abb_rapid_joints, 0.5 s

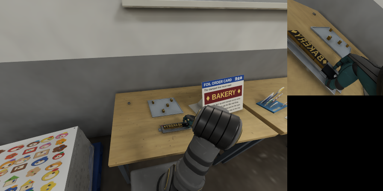R joints 34 14 -20 122 62 44 -98, 370 -230 27, 0 11 -99, 100 3 0, 23, tips 13 15 104, 13 64 105, 5 36 62. Torso joints 462. Base. Camera 24 143 626, 76 -14 -63, -18 -98 0
MoveAbsJ [33.9,14.2,-19.7,122.0,61.5,43.5,-98.4], vmax, fine, tool0;
g_MoveTo 23.0;
Set_thumb [12.8,14.6,104.5];
Set_index [12.6,64.1,105.4];
Set_middle [5.3,36.4,62.0];
Set_torso [462.0];
Set_base [0.0,0.0,0.0];

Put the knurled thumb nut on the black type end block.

MoveAbsJ [32.2,8.5,-21.2,119.8,53.2,46.8,-88.6], vmax, fine, tool0;
g_MoveTo 22.9;
Set_thumb [13.1,14.2,104.5];
Set_index [12.6,64.4,105.5];
Set_middle [5.3,36.6,61.7];
